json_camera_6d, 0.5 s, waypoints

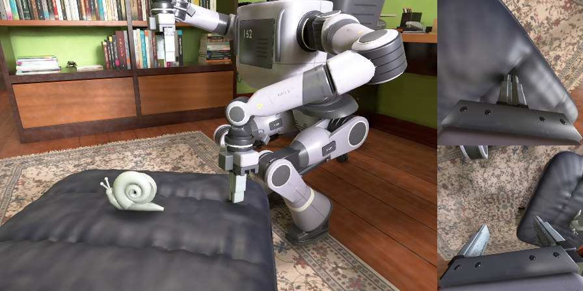R -170 -284 952, 0 93 36, 41 33 -85, 94. L 43 123 731, -3 96 29, 52 27 -81, 3. Camera 806, 0 -93 -36
{"right": {"position": [-0.170, -0.284, 0.952], "rotation": [0.912, -0.150, 0.382, 0.410, 0.327, -0.851], "gripper": 0.094}, "left": {"position": [0.043, 0.123, 0.731], "rotation": [0.856, -0.125, 0.501, 0.516, 0.266, -0.815], "gripper": 0.003}}

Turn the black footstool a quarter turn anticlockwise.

{"right": {"position": [-0.170, -0.283, 0.952], "rotation": [0.912, -0.152, 0.381, 0.410, 0.328, -0.851], "gripper": 0.094}, "left": {"position": [0.036, 0.116, 0.752], "rotation": [0.845, -0.140, 0.517, 0.535, 0.266, -0.802], "gripper": 0.005}}
